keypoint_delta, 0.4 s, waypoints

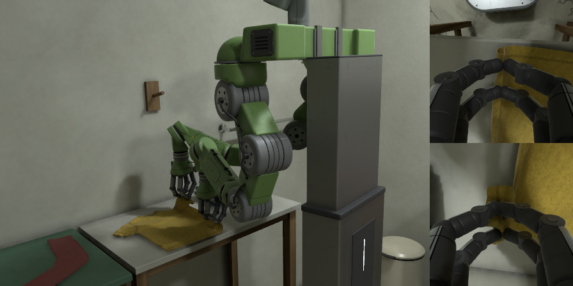R -141 504 1494, 2 100 2, -63 3 -77, 0, tips 19 -7 143, 18 2 141, -18 8 144, -18 -7 143. L -21 531 1315, 11 99 10, -76 15 -63, 0, tips 18 9 144, 18 -6 142, -18 -5 143, -18 5 142. Base. Camera 579, -1 20 98, 100 4 0

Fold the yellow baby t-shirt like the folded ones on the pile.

R470490474507499502501500508t500523486i500470479m500464476r500535476 L478498482517499516523492521t500476485i500532478m500532478r500469479
